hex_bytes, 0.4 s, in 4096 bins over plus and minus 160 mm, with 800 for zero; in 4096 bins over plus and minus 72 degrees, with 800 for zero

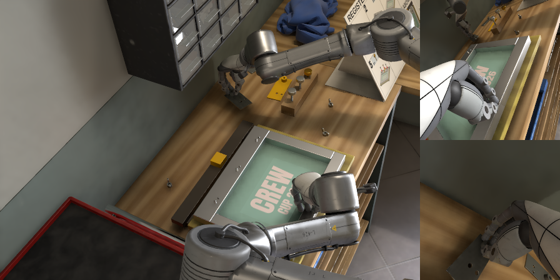R -46 1085 1220, 0 100 0, -77 0 64, 7, tips 17 40 134, 26 64 135, 7 63 135, -11 44 64. L 137 1049 734, 0 100 1, 36 1 -93, 0, tips 18 -46 132, 24 -57 134, 7 -57 134, -11 -61 131. Base. Camera 1926, -8 73 68, 99 11 0

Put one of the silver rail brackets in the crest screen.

7FB7F7752800800800FFF80080080D80080080080080080080080B7DC800800800800800800FFF80081880C8007F780A8007EF800800800800800800800
